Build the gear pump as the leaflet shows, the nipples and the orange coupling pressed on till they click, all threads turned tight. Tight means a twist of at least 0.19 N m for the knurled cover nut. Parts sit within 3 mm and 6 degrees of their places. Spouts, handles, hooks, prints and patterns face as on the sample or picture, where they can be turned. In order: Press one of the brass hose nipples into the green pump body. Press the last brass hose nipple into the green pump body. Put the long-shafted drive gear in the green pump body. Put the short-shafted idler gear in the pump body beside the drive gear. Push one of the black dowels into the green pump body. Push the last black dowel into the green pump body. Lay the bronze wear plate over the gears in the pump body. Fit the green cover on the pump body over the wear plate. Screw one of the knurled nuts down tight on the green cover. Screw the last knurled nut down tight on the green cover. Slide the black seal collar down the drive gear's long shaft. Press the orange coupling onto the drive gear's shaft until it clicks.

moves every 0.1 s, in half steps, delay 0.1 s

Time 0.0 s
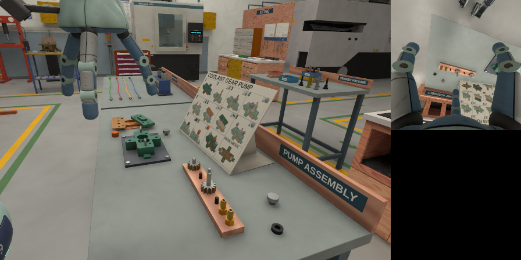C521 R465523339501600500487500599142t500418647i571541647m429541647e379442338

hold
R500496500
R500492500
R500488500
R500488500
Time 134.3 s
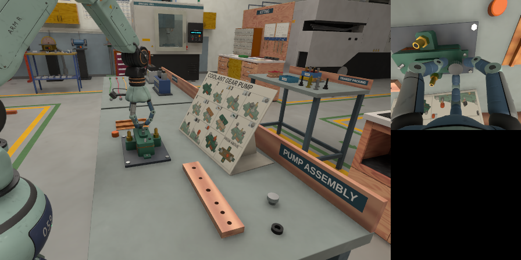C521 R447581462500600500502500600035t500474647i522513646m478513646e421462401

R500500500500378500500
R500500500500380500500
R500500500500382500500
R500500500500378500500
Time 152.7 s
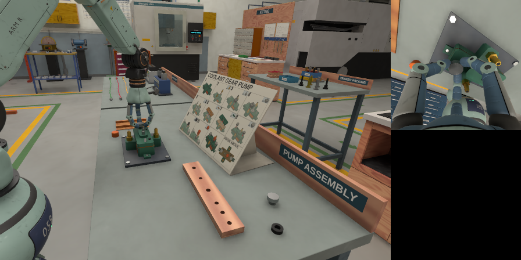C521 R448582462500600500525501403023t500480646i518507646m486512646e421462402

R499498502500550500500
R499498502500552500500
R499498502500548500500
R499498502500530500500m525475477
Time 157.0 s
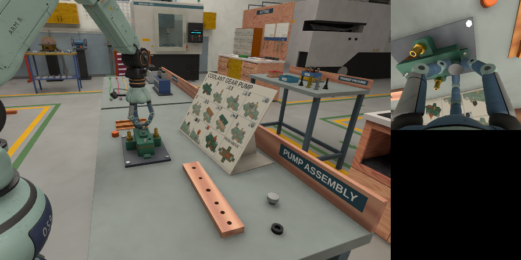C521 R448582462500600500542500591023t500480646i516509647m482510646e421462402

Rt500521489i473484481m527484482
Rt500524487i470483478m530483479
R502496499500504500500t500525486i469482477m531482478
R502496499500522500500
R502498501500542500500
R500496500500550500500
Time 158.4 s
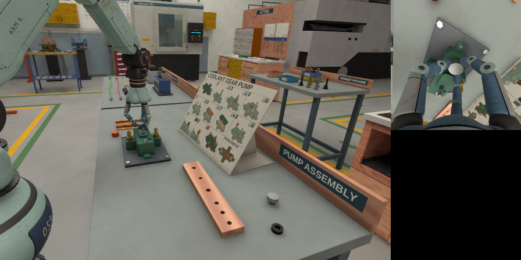C521 R448582462500600500597500522023t500481646i519505646m486513646e421462402

R500496500500526500500
R500496500500520500500i463492476m523473479
R500496500500518500500
R500496500501518498500i462493476m522472479
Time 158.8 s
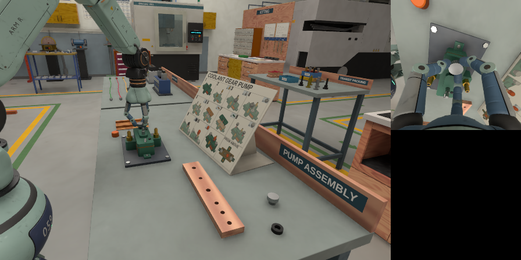C521 R448582462500600500600500507023t500481646i519505646m486514646e421462402

R500496500501520498500
R500496500500520500500
R500496500500518500500t501525486i462494476m522470478
R500496500500518500500
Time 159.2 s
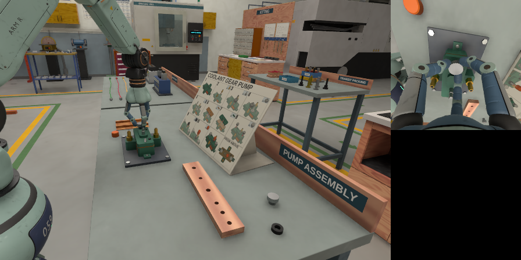C521 R448582462500600501600500494023t500481646i519505646m486514646e421462402

R500500500500496500500t501525486i461495476m521469478
hold
Rt501525486i461496476m521469478
hold
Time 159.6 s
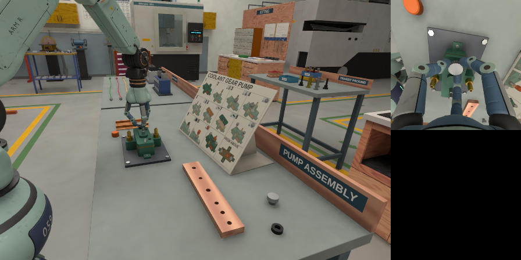C521 R448582462500600501600500497023t500481646i518506646m485513646e421462402

hold
R501498498t501516492i474495486m516480487
R501496498t500503499i495499499m503496499
Rt500498500i501501500m499501500
Rt500496500i503502500m497501500
Rt500494500i505505500m494502500
Rt500494500i504507499m492500500
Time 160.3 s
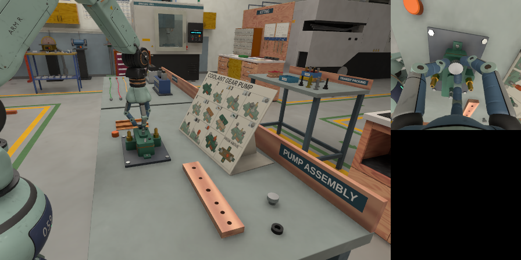C521 R448582462500600501600500496029t500477646i521507647m483515646e421462402

Rt500497500m494500500
Ri501504500m497499500
R498502501i500502500m499499500
Ri499501500
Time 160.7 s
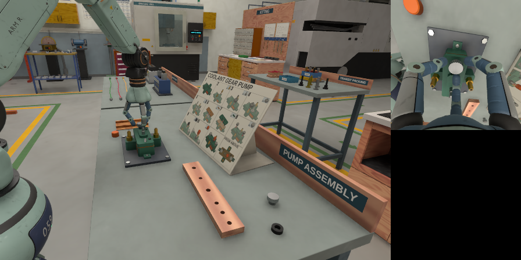C521 R448582462500600501600500496039t500473646i524513646m477514646e421462402

Ri499500500
hold
hold
R500486500t500496500i503502500m497502500
R502470499
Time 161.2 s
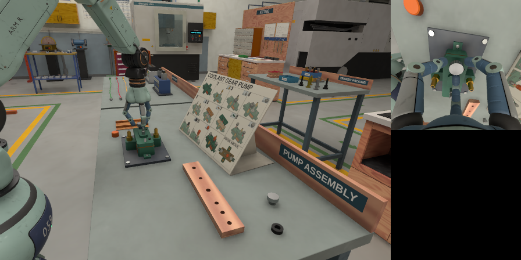C521 R448581462500600500600500496039t500472646i524514647m476514646e421462401

R509446492
R520432483498498499500
R545450462
R571484440499496502500
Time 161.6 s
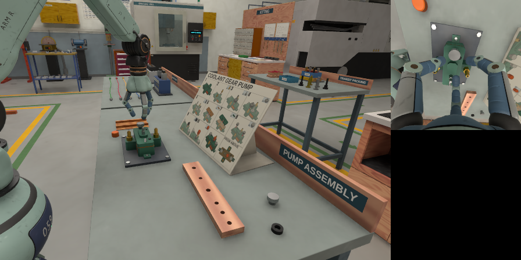C521 R453570458501600500600499497046t500469646i527515647m474516646e420457394

R584502431499494502500
R586506430
R584508430498496499500
R584508430499494498500
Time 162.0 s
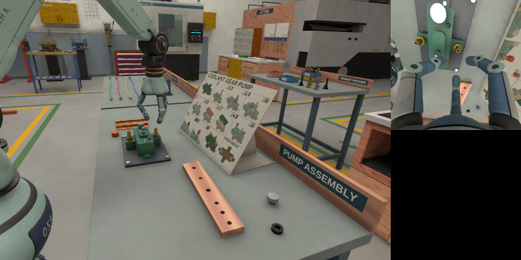C521 R469570445499600500600501500046t500469646i527515647m474516646e424457389

R586508430501494498500
R584508430500496500500
R585508428498496499500
R584508431499494498500
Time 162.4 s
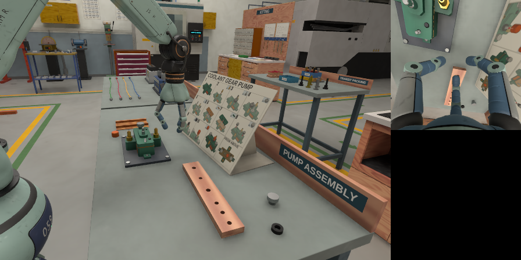C521 R487572429499600500600501504046t500469646i527515647m474516646e431458385

R586508430
R584508431500496500500
R584508430500494500500
R584508430
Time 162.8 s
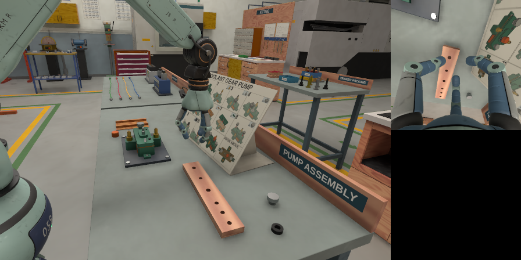C521 R508574411499600500600501508046t500469646i527515647m474516646e442464379

R582508431499496498500
R584508431499494498500
R584508431500494500500
R584508431500496500500
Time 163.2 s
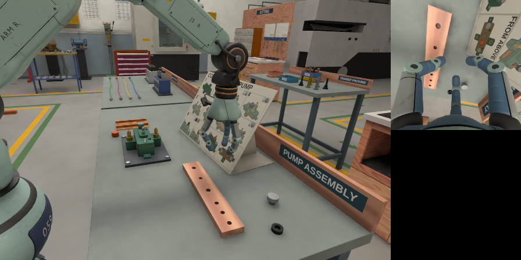C521 R524575398500600500599500512046t500469646i527515647m474516646e450469375

R584508430499496498500
R582508431499496498500
R581514433500496500500
R581522435500496500500
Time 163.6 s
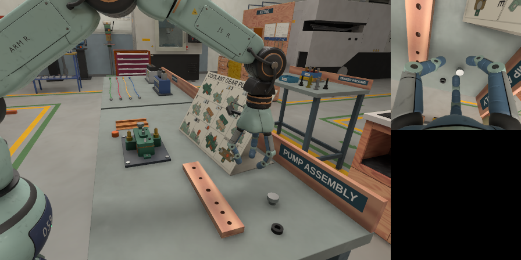C521 R544578381499600500599501515046t500469646i527515647m474516646e464483368

R567544445501496498500
R548560460499496498500
R525552480
R508536494
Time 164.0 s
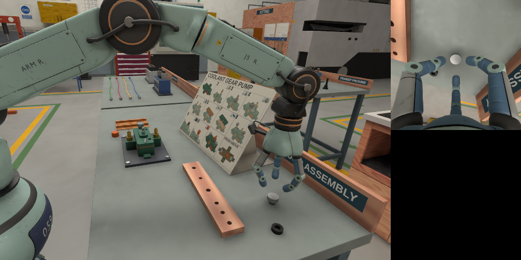C521 R555588371499600500598501518046t500469646i527515647m474516646e473498364

R502518499
R500506500
hold
hold
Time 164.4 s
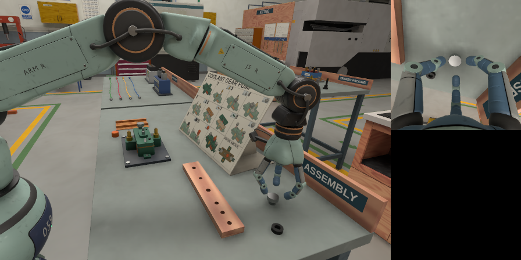C521 R555590371500600500598500518046t500469646i527515647m474516646e473499364

hold
R498512499502500501500
R497526497502498501500
R497532497
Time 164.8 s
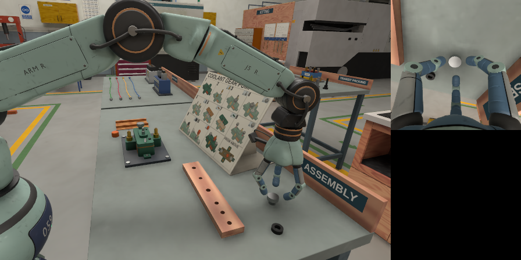C521 R555593371500600500598500518046t500469646i527515647m474516646e474500364

R498528499
R500518500
hold
hold
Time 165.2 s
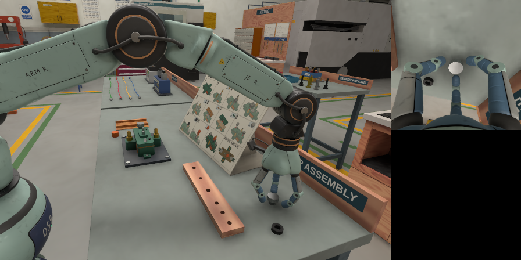C521 R555597371500600500598500519046t500469646i527515647m474516646e474502364

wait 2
Rt500505500i496498500m504497500
hold
Ri496498500
Rt500505500i496497500m504498500
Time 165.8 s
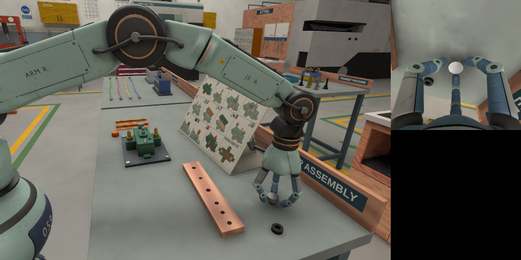C521 R555597371500600500598500519037t500474646i523514647m477513646e474501364

Rt500505500i496497500m504498500
Ri496497500m504498500
Rt500505500i496498500m504498500
Rt500499500i499500500m504498500
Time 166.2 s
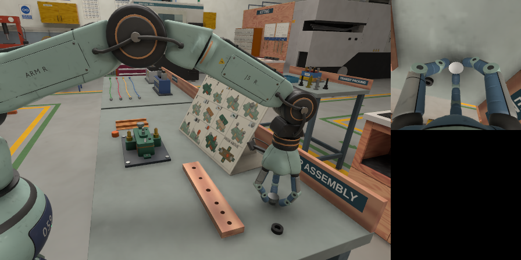C521 R555597371500600500598500519029t500478647i520511647m480511646e474501364

Rt500499500m504498500
Rt500502499i498498499m500499499
Rt500508498i492495497m506496497
Rt500512496i487492494m511494494
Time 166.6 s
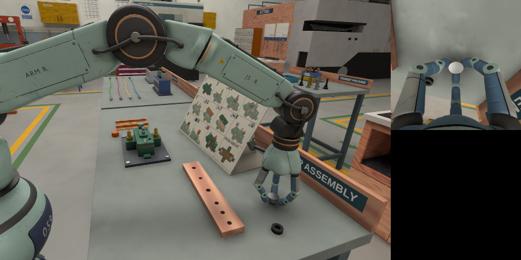C521 R555597371500600500598500519027t500478647i519511647m482510646e474501364

hold
Rt500509496
Ri488492494m511494495
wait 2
R500486500
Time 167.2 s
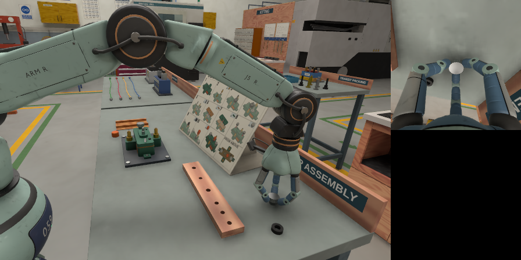C521 R555597371500600500598500519025t500480646i518511647m483510646e474501364

R500468500
R498440501
R493418504t500510496i487492494m512494495
R474410515500498500500t500511495i486491492m513494493
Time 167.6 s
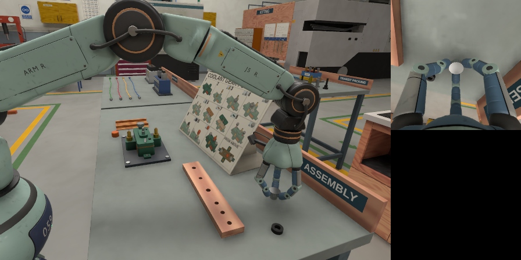C521 R554588371500600500598500519025t500480646i518511647m483510646e472495364

R451418529t500512495i484490492m515493493
R430442543500496500500t500513494i483489491m516492492
R415466553500494500500
R409486558499494502500
